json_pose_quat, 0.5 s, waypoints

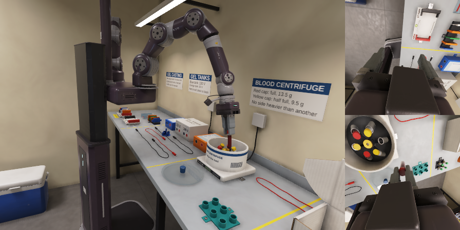R 228 -585 226, -4 -25 -97, -27 -93 25, 18. L 192 433 296, 0 0 -100, 94 -34 0, 94. Base. Camera -461 -993 464, 65 73 -23, 76 -65 5
{"right": {"position": [0.228, -0.585, 0.226], "rotation": [0.128, 0.982, -0.137, -0.002], "gripper": 0.018}, "left": {"position": [0.192, 0.433, 0.296], "rotation": [0.001, 0.818, 0.575, -0.003], "gripper": 0.094}, "base": [0.000, 0.000, 0.000]}

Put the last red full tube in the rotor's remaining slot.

{"right": {"position": [0.285, -0.542, 0.226], "rotation": [0.144, 0.976, 0.158, -0.041], "gripper": 0.013}}
